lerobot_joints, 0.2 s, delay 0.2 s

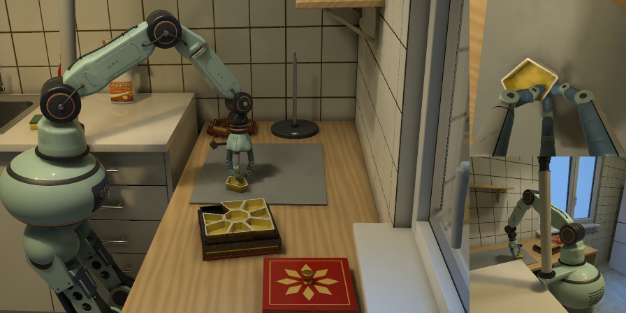R joints -21 48 90 -15 40 -51, 495 167 37, -2 -15 -99, 9 99 -15, 13, tips 0 -15 147, 13 7 147, -13 7 147. Torso joints 294. Base. Camera 704 -1666 876, -11 92 -38, 99 10 -4
{"j1.pos": -21.2, "j2.pos": 48.4, "j3.pos": 90.4, "j4.pos": -15.4, "j5.pos": 40.0, "j6.pos": -51.3, "grip.pos": 9, "thumb_x.pos": 0.0, "thumb_y.pos": -14.5, "thumb_z.pos": 146.9, "index_x.pos": 12.8, "index_y.pos": 7.3, "index_z.pos": 147.0, "middle_x.pos": -12.9, "middle_y.pos": 7.4, "middle_z.pos": 146.8, "t1.pos": 293.6, "forward.pos": 0.0, "left.pos": 0.0, "turn_left.pos": 0.0}

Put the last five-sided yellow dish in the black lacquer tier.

{"j1.pos": -21.2, "j2.pos": 48.7, "j3.pos": 90.3, "j4.pos": -15.5, "j5.pos": 39.7, "j6.pos": -51.2, "grip.pos": 0, "thumb_x.pos": 0.0, "thumb_y.pos": -9.1, "thumb_z.pos": 146.5, "index_x.pos": 6.0, "index_y.pos": 3.9, "index_z.pos": 147.2, "middle_x.pos": -6.7, "middle_y.pos": 3.7, "middle_z.pos": 147.0, "t1.pos": 293.6, "forward.pos": 0.0, "left.pos": 0.0, "turn_left.pos": 0.0}
